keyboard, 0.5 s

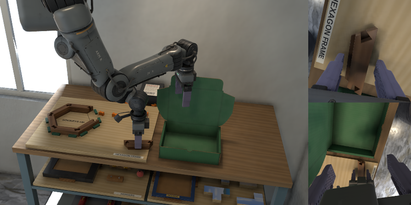R 138 736 1235, 0 100 0, 21 0 -98, 94. L -39 958 1222, 0 100 1, -3 -1 100, 54. Base. Camera 1007, 2 53 85, 100 -3 0

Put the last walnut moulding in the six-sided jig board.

L> d1 f7 x40
